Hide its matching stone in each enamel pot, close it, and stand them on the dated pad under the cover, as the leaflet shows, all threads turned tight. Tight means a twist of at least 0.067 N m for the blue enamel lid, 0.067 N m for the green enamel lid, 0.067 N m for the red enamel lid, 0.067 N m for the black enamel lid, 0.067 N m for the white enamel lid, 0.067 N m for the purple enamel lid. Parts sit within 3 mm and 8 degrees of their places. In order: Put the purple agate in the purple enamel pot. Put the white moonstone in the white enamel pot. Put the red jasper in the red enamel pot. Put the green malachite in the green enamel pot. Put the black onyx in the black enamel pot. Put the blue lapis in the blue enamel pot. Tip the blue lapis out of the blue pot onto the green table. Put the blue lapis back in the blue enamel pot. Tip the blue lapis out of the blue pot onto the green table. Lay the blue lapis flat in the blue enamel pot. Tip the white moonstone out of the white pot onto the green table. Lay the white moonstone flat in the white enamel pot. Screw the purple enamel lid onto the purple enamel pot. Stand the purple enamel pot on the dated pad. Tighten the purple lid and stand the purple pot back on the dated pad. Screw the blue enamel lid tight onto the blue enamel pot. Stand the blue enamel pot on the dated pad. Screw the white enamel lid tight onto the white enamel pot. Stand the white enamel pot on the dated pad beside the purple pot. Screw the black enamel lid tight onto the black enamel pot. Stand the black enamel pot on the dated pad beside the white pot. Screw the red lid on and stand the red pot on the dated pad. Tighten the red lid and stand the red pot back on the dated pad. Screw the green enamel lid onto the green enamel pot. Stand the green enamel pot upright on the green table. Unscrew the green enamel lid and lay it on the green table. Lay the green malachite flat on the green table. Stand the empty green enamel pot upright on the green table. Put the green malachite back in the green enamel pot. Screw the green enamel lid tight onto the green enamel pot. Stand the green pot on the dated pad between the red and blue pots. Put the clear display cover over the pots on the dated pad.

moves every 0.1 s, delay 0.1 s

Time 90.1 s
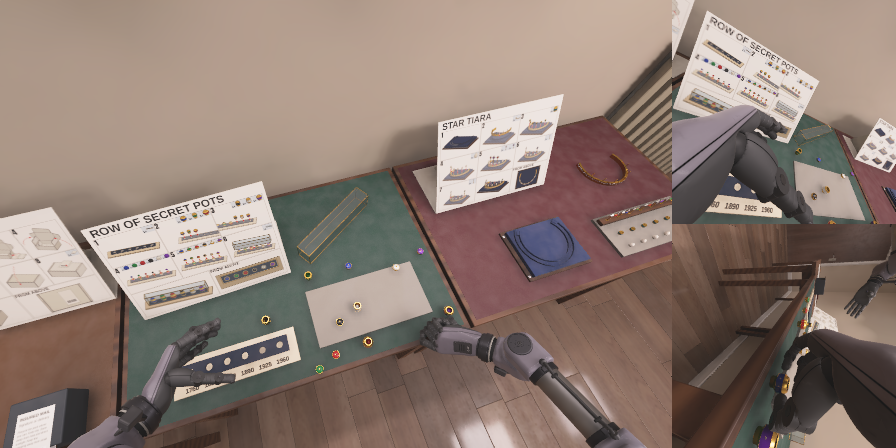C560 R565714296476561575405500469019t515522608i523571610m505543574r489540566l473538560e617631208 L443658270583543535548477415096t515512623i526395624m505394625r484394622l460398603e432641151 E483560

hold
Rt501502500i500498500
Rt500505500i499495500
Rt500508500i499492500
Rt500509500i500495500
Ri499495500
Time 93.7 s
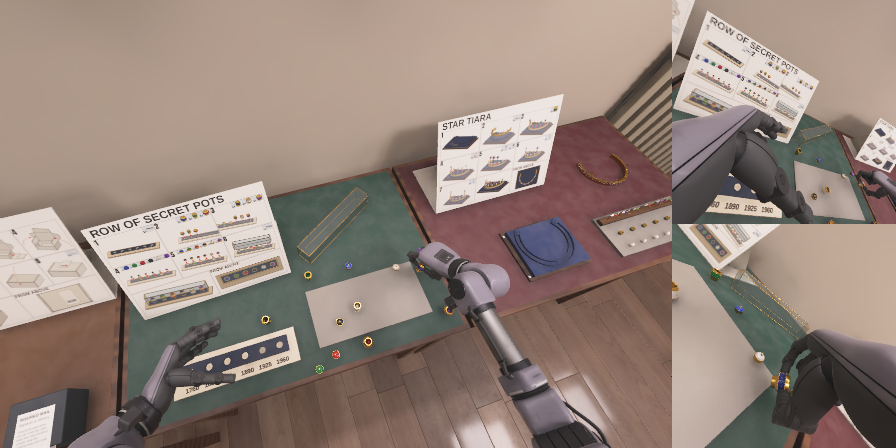C560 R558706335490598517440481577010t514528608i522561610m505545563r488543556l472539551e592647229 L443658270583543535548477415096t515512623i526395624m505394625r484394622l460398603e432641151 E483560

R467506534486527513500
R467505533487526513500
R467504531489524512500
R468502528492522511500
R469501525493520510500
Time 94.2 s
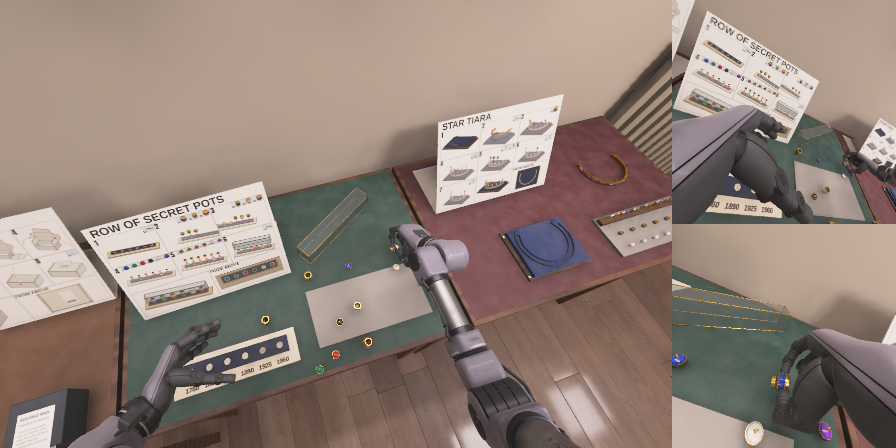C560 R541708351472596503484492598010t514528608i522561610m505545563r488543556l472539551e570649245 L443658270583543535548477415096t515512623i526395624m505394625r484394622l460398603e432641151 E483560

R473500522494517508500
R476500519495515509500
R486501511498509516500
R496504504501503524500
R504505499503500525500
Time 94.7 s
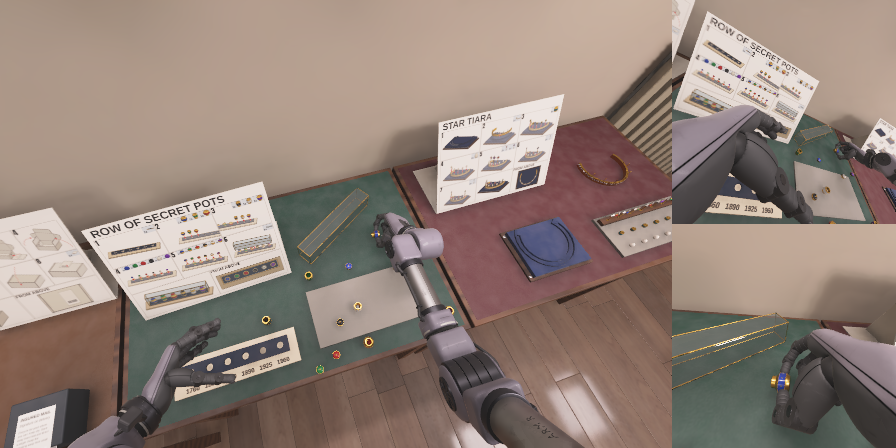C560 R529708360451587504508500600010t514528608i522561610m505545563r488543556l472539551e558646255 L443658270583543535548477415096t515512623i526395624m505394625r484394622l460398603e433641151 E483560

R503504499503500525500
R501503499502500523500
R501503500502500521500
R502503500502500519500
R502502500502500516500
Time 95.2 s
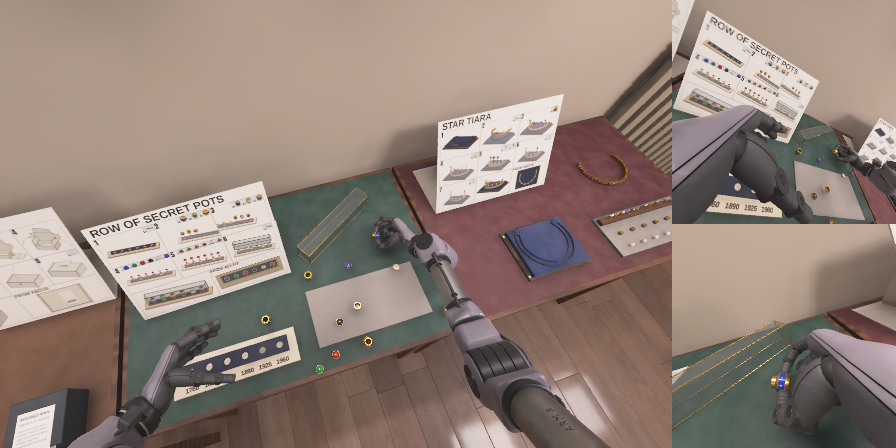C560 R529709360421561507509500600010t514528608i522561610m505545563r488543556l472539551e569643260 L443658270583543535548477415096t515512623i526395624m505394625r484394622l460398603e432641151 E483560

R501502500501499513500
R501500500501500510500
R501499501501500506500
R501499500501500503500t503509497i499489494l500501499
hold
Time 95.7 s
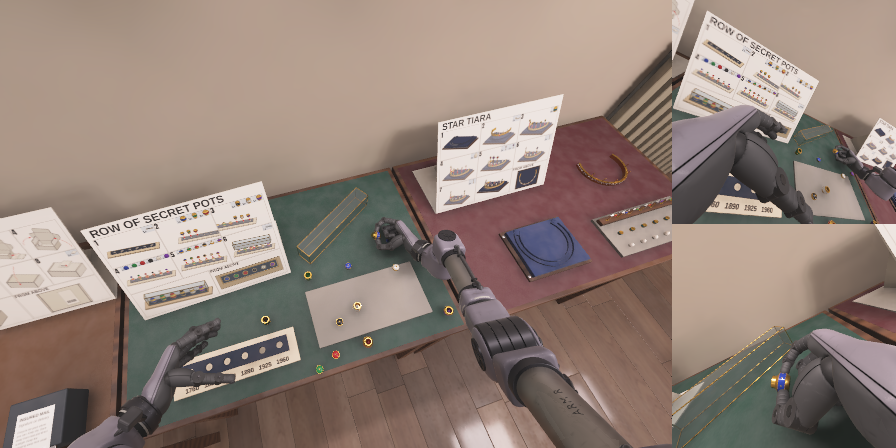C560 R528709360411546508509500600010t514528608i522561610m505545563r488543556l472540551e572638269 L443658270583543535548477415096t515512623i526395624m505394625r484394622l460398603e432641151 E483560

hold
hold
hold
hold
R500494500
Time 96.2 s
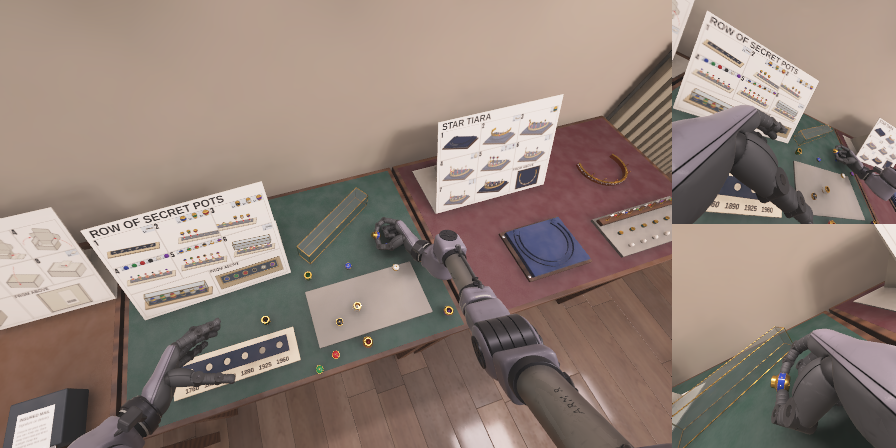C560 R529709360411545508509500600010t515528608i522561610m505545563r488543556l472540551e572637270 L443658270583543535548477415096t515512623i526395624m505394625r484394622l460398603e432641151 E483560

R501487499501499499500
R507486492505497494500
R514487486510495488500
R520488480513493484500
R521488478515491483500
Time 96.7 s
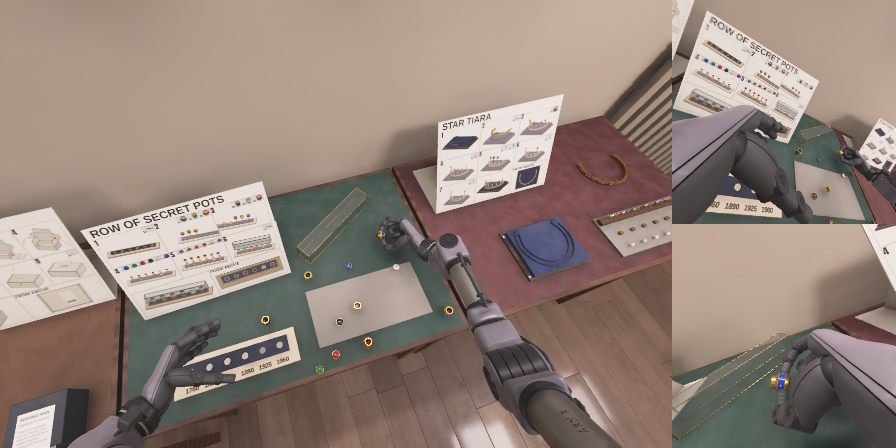C560 R533704357417555508503490599010t515528608i522561610m505545563r488543556l472540551e577643259 L443658270583543535548477415096t515512623i526395624m505394625r484394622l460398603e432641151 E483560

R522487476516490482500
R523486475518489480500
R524487473518487479500
R524488471518486479500
R524488470519485478500
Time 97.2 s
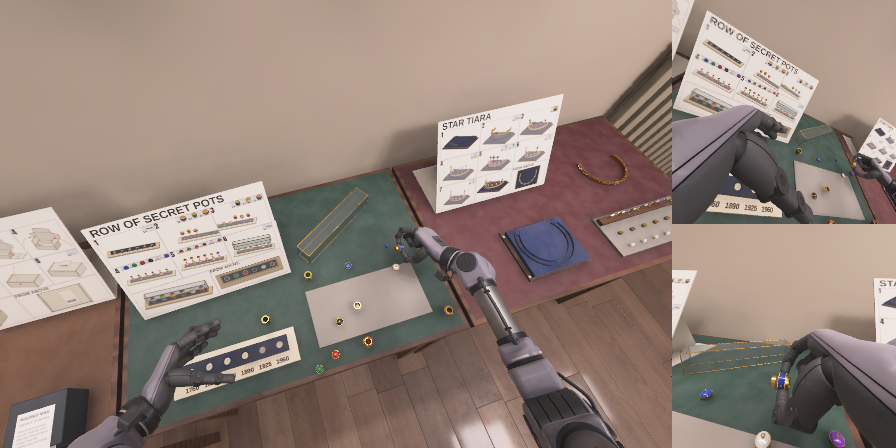C560 R545698344438577514475464590010t515528608i522561610m505545563r488543556l472540551e591645241 L443658270583543535548477415096t515512623i526395624m505394625r484394622l460398603e432641151 E483560

R523491469520484478500
R522494469521483477500
R521497468521482477500
R518500468520481478500
R516503468520481479500
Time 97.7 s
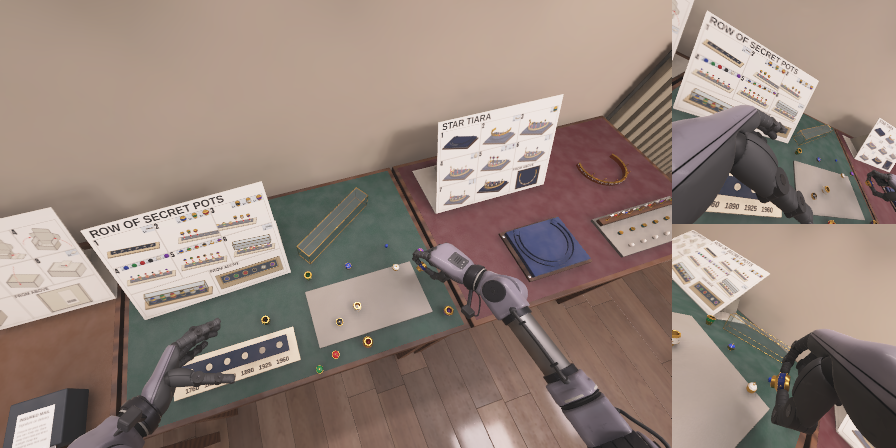C560 R559695327469589533431455557010t515528608i522561610m505545563r488543556l472540551e611637225 L443658270583543535548477415096t515512623i526395624m505394625r484394622l460398603e432641151 E483560

R514507469520480480500
R512510469520480480500
R510513470519480481500
R507515470519480483500
R505516471518480484500
